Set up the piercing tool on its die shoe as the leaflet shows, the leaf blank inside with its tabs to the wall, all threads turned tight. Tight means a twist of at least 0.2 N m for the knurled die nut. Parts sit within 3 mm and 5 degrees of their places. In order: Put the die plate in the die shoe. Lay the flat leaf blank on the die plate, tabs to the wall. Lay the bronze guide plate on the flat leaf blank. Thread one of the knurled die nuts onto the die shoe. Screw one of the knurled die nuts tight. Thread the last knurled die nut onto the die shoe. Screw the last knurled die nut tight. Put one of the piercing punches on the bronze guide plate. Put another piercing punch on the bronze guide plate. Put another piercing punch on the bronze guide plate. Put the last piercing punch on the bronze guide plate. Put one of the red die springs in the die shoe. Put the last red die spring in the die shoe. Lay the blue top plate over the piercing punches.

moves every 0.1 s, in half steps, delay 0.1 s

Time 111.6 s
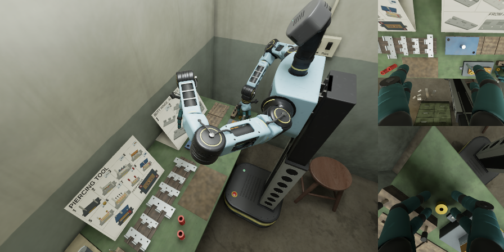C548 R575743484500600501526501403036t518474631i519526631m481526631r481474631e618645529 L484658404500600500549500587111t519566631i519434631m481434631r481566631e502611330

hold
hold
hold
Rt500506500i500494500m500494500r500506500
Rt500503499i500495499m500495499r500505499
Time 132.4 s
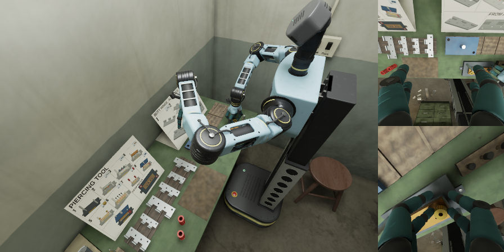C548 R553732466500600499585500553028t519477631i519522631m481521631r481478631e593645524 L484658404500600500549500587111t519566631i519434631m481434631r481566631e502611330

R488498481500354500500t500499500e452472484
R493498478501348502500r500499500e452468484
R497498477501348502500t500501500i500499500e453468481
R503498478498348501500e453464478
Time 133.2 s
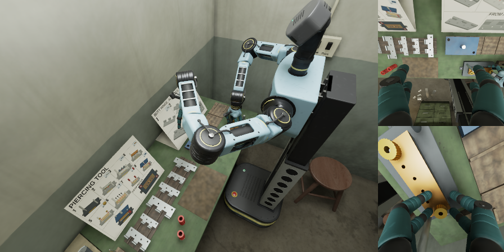C548 R552731459500600500436500577031t519476631i519523631m481524631r481476631e579635518 L484659404500600500549500587111t519566631i519434631m481434631r481566631e502611330

R509500496499444498500
hold
hold
hold
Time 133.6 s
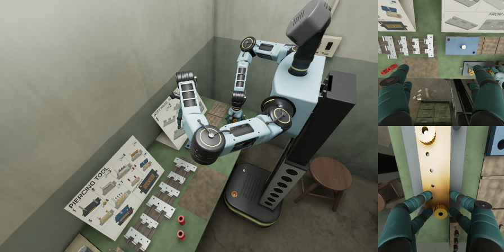C548 R553732458500600500414500550030t519476631i519523631m481524631r481476631e576632517 L484659404500600500549500587111t519566631i519434631m481434631r481566631e502611330

hold
R503498498t500512500i500489500m500488500r500512500
R503498498501508502500
R497500502501548502500t500511500i500489500m500488500r500512500
R492500509501594502500t500503498i500493497m500491496r500510496
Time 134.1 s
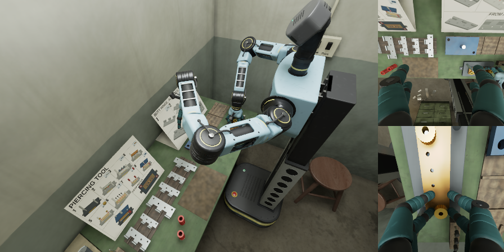C548 R553731458500600500414500551016t519485631i519517631m481519632r481481632e576632517 L484659404500600500549500587111t519566631i519434631m481434631r481566631e502611330

R489500516500630500500t500511492i500480488m500474486r500526486
R490500520500648500500t500519487i500469478m500461474r500538474e539534521
R495500524500652500500t500519488i500472479m500459472r500540472e540532520
R501500524501654502500t500513492i500479485m500462475r500538475e543530520
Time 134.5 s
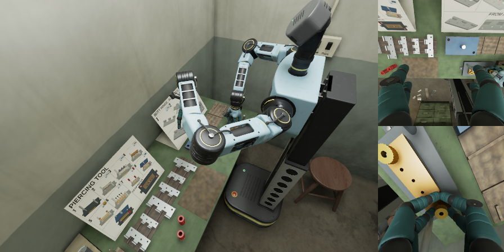C548 R552732460501600500460500592000t519493627i519504625m481518631r481483631e580637519 L484659404500600500549500587111t519566631i519434631m481434631r481566631e502611330

R505498524501652502500t500507496i500487492m500469483r500530483e545528519
R510498523501652502500t500501499i500496497m500478489r500522489e546528518
R516498521500652500500t500495501i500505501m500487494r500513494e547528515
R518498517500644500500t500492502i500510503m500492496r500508496e544528512
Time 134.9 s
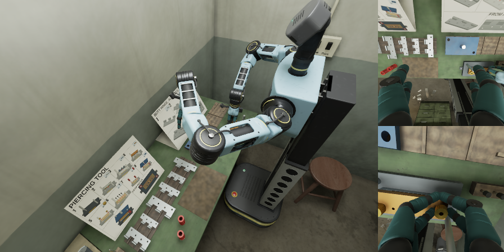C548 R552732464500600500545500589000t519492627i519503625m481518631r481483631e588642522 L484659404500600500549500587111t519566631i519434631m481434631r481566631e502610329

R516498511500604500500t500491503i500512504m500495498r500505497e530518507
R508498504500548500500t500489503i500515504m500501499r500500499
R498498497500472500500t500490503i500514504m500505501r500496500
R490498490500410500500m500505501r500496501
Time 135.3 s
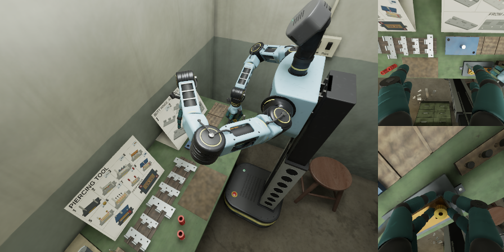C548 R554732466500600500590500544016t519483629i519515628m481519630r481480631e594646524 L484658404500600500549500587111t519566631i519434631m481434631r481566631e502610330

R488500484500370500500m500504501r500496501
R488500481500354500500r500498500e451470485
R494500479500348500500m500501500e449466483
R499498478501348502500
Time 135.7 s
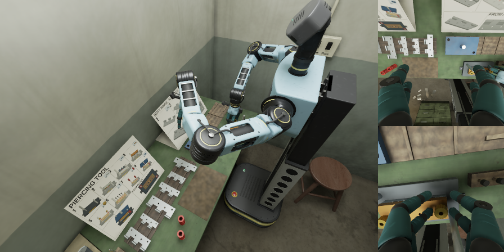C548 R552732464500600500549500587032t519476631i519524631m481523631r481477631e588643522 L484659404500600500549500587111t519566631i519434631m481434631r481566631e502610330

R503498478500348500500t500501500i500499500
R507498477500348500500
R513498480500348500500
R517500482500358500500t500506500i500494500m500494500r500506500e463466478
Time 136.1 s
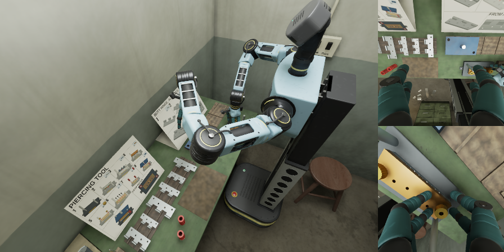C548 R552732460500600500464500593031t519476631i519524631m481524631r481476631e581637519 L484659404500600500549500587111t519566631i519434631m481434631r481566631e502611330

R514500489500398500500t500512500i500488500m500488500r500512500
R508500494500450500500t500512500i500488500m500488500
R498500501499526498500t500502499i500496499m500495498r500503499
R492500509499590498500t500507495i500486493m500481491r500517492
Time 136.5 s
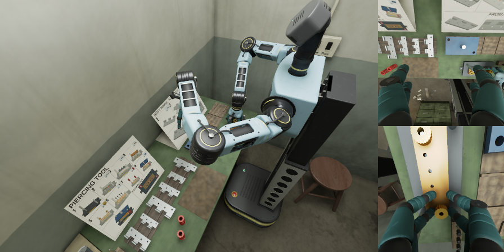C548 R553732458499600500415499553013t519486631i519515631m481519632r481482632e576633517 L484659404500600500549500587111t519566631i519434631m481434631r481566631e502611330

R489500516500632500500t500516490i500474483m500466480r500532481
R491500522500648500500t500523486i500466475m500458471r500540472
R495498524501652502500t500517489i500474480m500458470r500540471e540530520
R501498524501652502500t500511493i500483488m500464478r500534479e542528518
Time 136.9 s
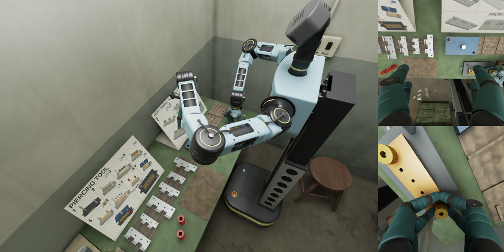C548 R552732460500600500461500592000t519493627i519503625m481518631r481483631e580637519 L484659404500600500549500587111t519566631i519434631m481434631r481566631e502611330

R505498524501652502500t500504497i500491494m500472485r500526486e545528519
R510498523500652500500t500498500i500500499m500481491r500518492e546528518
R516498521500652500500t500492503i500510503m500491496r500508497e548528516
R518498517500644500500t500490503i500514504m500496498r500503498e544528512
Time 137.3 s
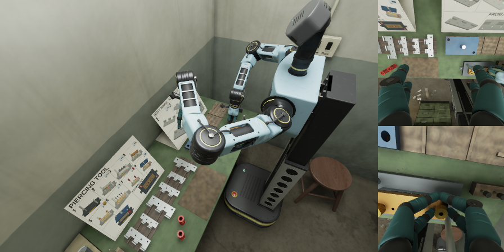C548 R552732464500600500545500589000t519491626i519503625m481518631r481482631e588642522 L484659404500600500549500587111t519566631i519434631m481434631r481566631e502611329

R516498511500604500500t500490504i500514505m500498499r500502499e532518509
R508498504500548500500t500491503i500513504m500502500r500498500
R498498497500472500500t500492502i500511503m500504500r500496500
R490498490500410500500m500505500
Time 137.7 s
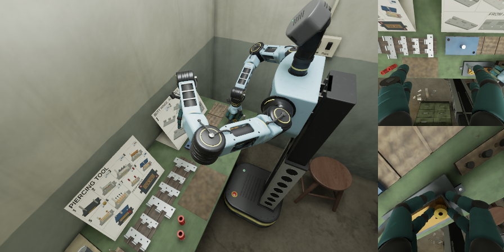C548 R554732466500600500590500544021t519480631i519517629m481519631r481480631e594646524 L484658404500600500549500587111t519566631i519434631m481434631r481566631e502611330

R488500484500370500500t500498500i500504501r500497500
R488500481501354502500r500499500e452472484
R493500478501348502500e451464485
R497498477500348500500t500501500i500499500
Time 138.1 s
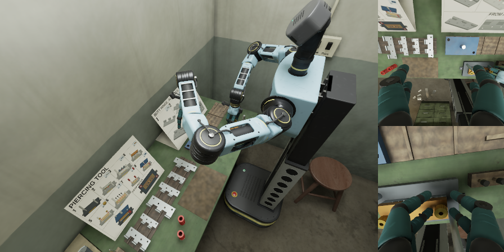C548 R552732464500600500549500587033t519476631i519524631m481524631r481477631e588643522 L484659404500600500549500587111t519566631i519434631m481434631r481566631e502611330

R503498478500348500500
R509498478500348500500
R513500480500348500500
R517500482500358500500
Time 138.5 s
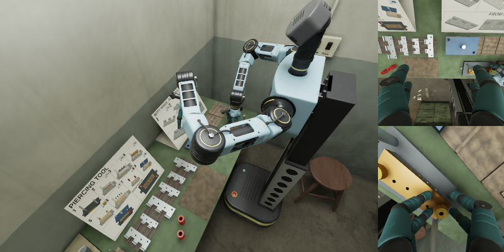C548 R552732460500600500464500593031t519477631i519524631m481524631r481477631e581637519 L484659404500600500549500587111t519566631i519434631m481434631r481566631e502611330

R514498489500398500500e472470483
R508498494e484484489
Re491490494
R503500500
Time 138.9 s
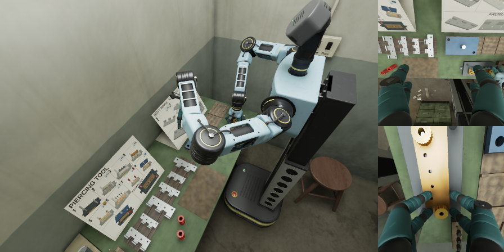C548 R553731458499600500415499553031t519477631i519524631m481524631r481477631e576633517 L484659404500600500549500587111t519566631i519434631m481434631r481566631e502611330

hold
R503498500500500500500
hold
R503500500500498500500t500512500i500488500m500489500r500511500
hold
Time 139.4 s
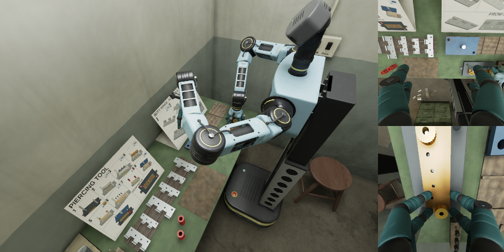C548 R554732458500600500414500551031t519477631i519524631m481524631r481477631e576632516 L484659404500600500549500587111t519566631i519434631m481434631r481566631e502611330

R498500504500522500500t500511500i500489500m500489500r500511500
R492500509500570500500m500502500r500499500
R488500514500614500500t500503498i500495498m500492497r500508497
R489502519500642500500t500510495i500485492m500480492r500521491
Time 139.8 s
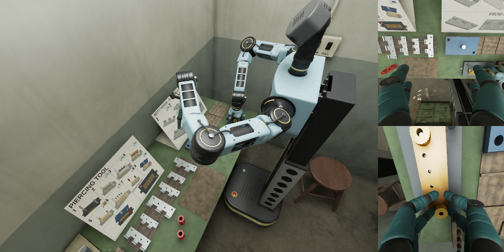C548 R553731458500600500421500561007t519489631i519512631m481519632r481481632e576633517 L484659404500600500549500587111t519566631i519434631m481434631r481566631e502611330

R494500522500650500500t500516491i500475485m500469485r500532484
R498500524500652500500t500520487i500470478m500460476r500540475e540528520
R503500523500652500500t500517489i500474482m500462477r500539476
R508500524503652500500t500510494i500483489m500470484r500531484
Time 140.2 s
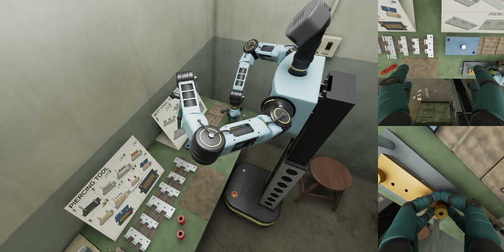C548 R551732462500600500492500600000t519495628i519505627m481518631r481482631e583639520 L484659404500600500549500587111t519566631i519434631m481434631r481566631e502611330

R513500520503652500500t500503498i500492495m500479491r500522490
R517500519503654500500t500497501i500501500m500489496r500513496
R517500515500626500500t500496501i500504500m500490496r500511496
R512500509500578500500t500490502i500510502m500496498r500505498
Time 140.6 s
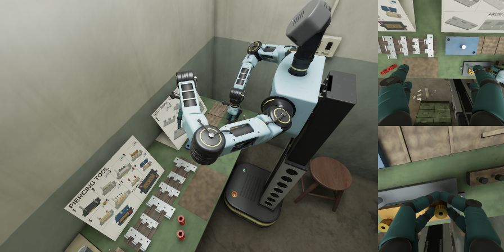C548 R553732465500600500571500570000t519493628i519505627m481518631r481482632e590644523 L484659404500600500549500587111t519566631i519434631m481434631r481566631e502611330

R504500502500508500500t500485502i500517503m500503499r500498499
R494500495500438500500t500485502i500517503m500505500r500495499e475484494
R489498489500388500500m500505500e459474489
R487498483500360500500t500496501i500506501r500496500e451470485
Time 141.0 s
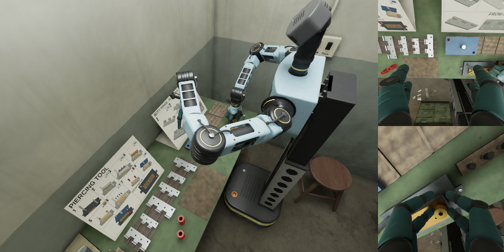C548 R553732466500600500584500554024t519479630i519519630m481520631r481479631e593645524 L484658404500600500549500587111t519566631i519434631m481434631r481566631e502611330

R491498479500350500500r500498500e452470484
R495498476498348501500t500501500e453468481
R500498477498348501500r500501500e454466480
R505500476498348501500r500501500
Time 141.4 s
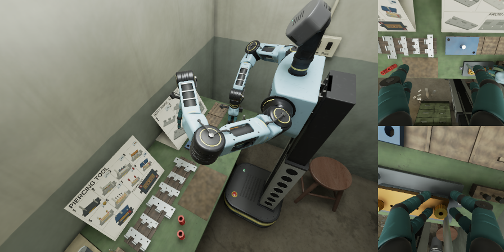C548 R551732463501600500518500598033t519475631i519524631m481524631r481476631e585640521 L484659404500600500549500587111t519566631i519434631m481434631r481566631e502611330

R511500479500348500500t500501500i500499500
R515500481500350500500
R515498486500376500500t500512500i500489500m500488500r500511500
R511498491499420498500i500489500r500512500
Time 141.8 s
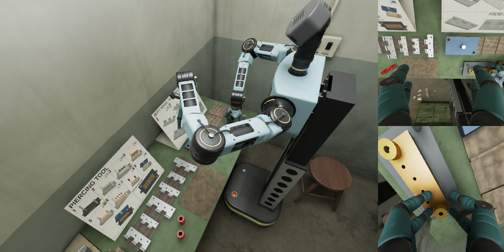C548 R552732459500600500436500577032t519476631i519524631m481524631r481477631e578635518 L484659404500600500549500587111t519566631i519434631m481434631r481566631e502611330

R503500498499488498500t500511500i500488500m500488500r500511500
R495500506500560500500t500500499i500497499m500495498r500505498
R490500513500614500500t500507495i500485492m500480490r500520490
R489500519500642500500t500516489i500473482m500466479r500534479e535532519
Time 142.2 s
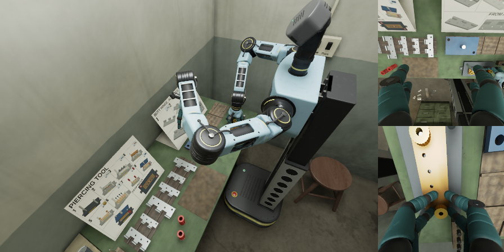C548 R553732458500600500421500561009t519488631i519513631m481519633r481481633e577634517 L484659404500600500549500587111t519566631i519434631m481434631r481566631e502610330

R493500523500652500500t500523485i500467475m500458470r500542470e537530519
R498500524501652502500t500518489i500475481m500458470r500542470e539528518
R503498523501652502500t500511494i500483488m500464478r500536478e542528518
R508498524503652500500t500505497i500491494m500472485r500528485
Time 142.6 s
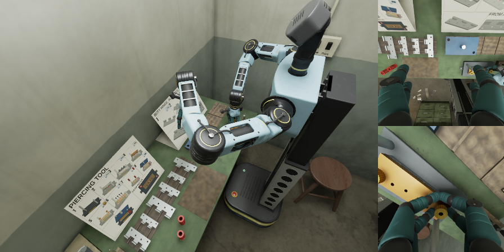C548 R551732462501600500492500600000t519493626i519503625m481517631r481483631e583639520 L484659404500600500549500587111t519566631i519434631m481434631r481566631e502611330

R514498522502654499500t500499500i500500499m500481491r500520491
R517498519502654499500t500493503i500509503m500490496r500510496
R517498515500626500500t500492503i500510504m500491497r500509497
R512498509501578502500t500489503i500514504m500497498r500504498
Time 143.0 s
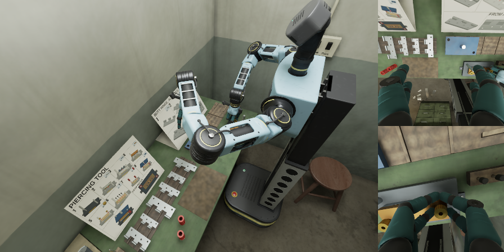C548 R553732465501600500572500570000t519491627i519505625m481518631r481482631e591644523 L484659404500600500549500587111t519566631i519434631m481434631r481566631e502611330

R503498500501508502500t500488503i500515504m500503500r500498500
R494500495500438500500t500490502i500513503m500505500r500496500e475484494
R489500489500388500500t500494501m500505500r500496500e459474489
R487500483500360500500t500498500i500504501e452468486
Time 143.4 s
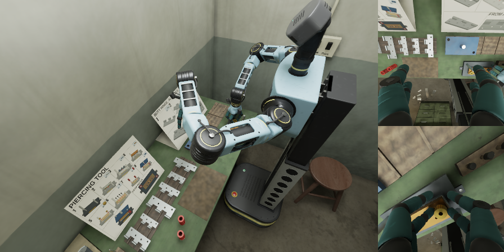C548 R553732466500600500584500554028t519477631i519521630m481520631r481479631e593645524 L484658404500600500549500587111t519566631i519434631m481434631r481566631e502611330

R491498479500350500500e451470482
R495498476500348500500t500501500e454470482
R502498476500348500500e455468481
R505498476500348500500t500501500i500499500e457468480
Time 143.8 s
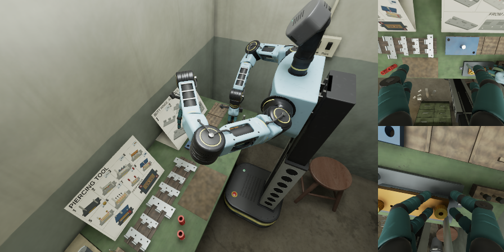C548 R551732463500600500518500598033t519475631i519525631m481524631r481476631e585640521 L484659404500600500549500587111t519566631i519434631m481434631r481566631e502610330

R511498479499348498500e459466479
R514500482499350498500e461464479
R515500486499376498500
R511498491500422500500
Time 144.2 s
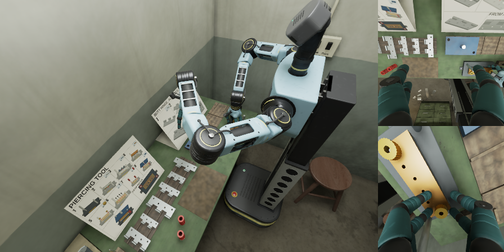C548 R553732459500600500436500577032t519476631i519524631m481524631r481476631e578635518 L484659404500600500549500587111t519566631i519434631m481434631r481566631e502611330

R506498495
hold
hold
hold
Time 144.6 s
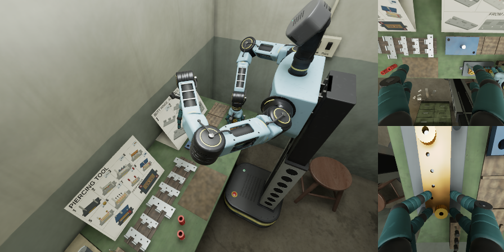C548 R554732458500600500414500551032t519476631i519524631m481524631r481476631e575632516 L484659404500600500549500587111t519566631i519434631m481434631r481566631e502611330

R503500500498498501500t500506500i500495500m500495500r500506500
R501500502498506501500t500512500i500488500m500489500r500512500
R496500505498546501500t500512500m500489500r500512500
R491500512500596500500t500502499i500497499m500497499r500504498
R489502519499632498500t500507495i500486493m500483492r500518491
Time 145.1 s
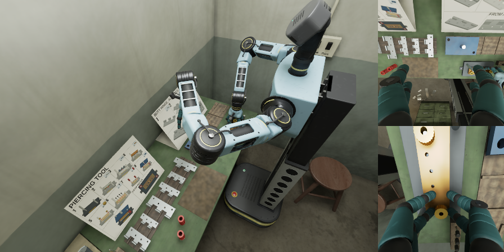C548 R553732458500600500417500556014t519486631i519515631m481519632r481481632e576633517 L484659404500600500549500587111t519566631i519434631m481434631r481566631e502611330

R491502522500648500500t500516490i500473483m500467481r500534480
R495500524500652500500t500524484i500464473m500458470r500543469e540530520
R501500524500652500500t500518489i500474480m500459471r500542470
R505498524500652500500t500511494i500482488m500465479r500536478
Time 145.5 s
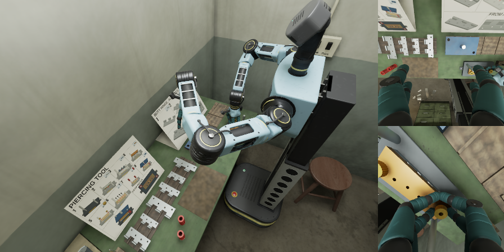C548 R551732461500600499481501598000t519493626i519503625m481517630r481483631e582639520 L484659404500600500549500587111t519566631i519434631m481434631r481566631e502611330

R510498523502652499500t500505498i500491494m500473486r500529485
R516498521502652499500t500499500i500499499m500482492r500520491
R518498517502644499500t500496502i500504502m500486495r500515494e541526511
R514498512502602499500t500493503i500508503m500491497r500511496e529516508
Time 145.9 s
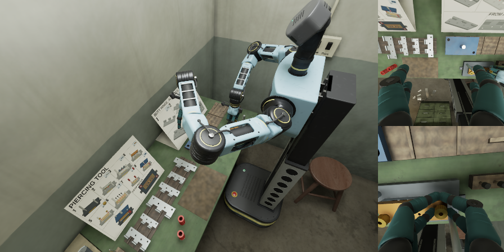C548 R552732465500600499563500577000t519492626i519504625m481518630r481482631e590644523 L484659404500600500549500587111t519566631i519434631m481434631r481566631e502610329

R509498506500548500500t500488504i500515505m500499500r500502499e510504503
R499500498500472500500t500486503i500519505m500505500r500496500
R491500492501410502500m500506501r500495500
R486500485501370502500i500509502m500506501r500495500
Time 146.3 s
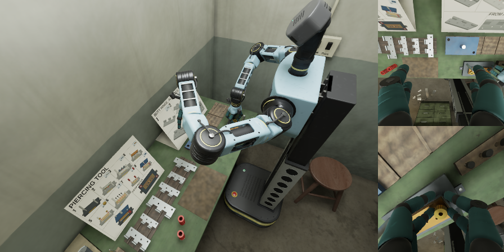C548 R554732466500600499588500548019t519481630i519516629m481519631r481480631e593645524 L484659404500600500549500587111t519566631i519434631m481434631r481566631e502611330

R488498481500354500500m500503500r500497500
R493498478500350500500i500501500m500501500r500499500e451468482
R497498477500348500500t500501500e451462482
R502498476498348501500r500501500
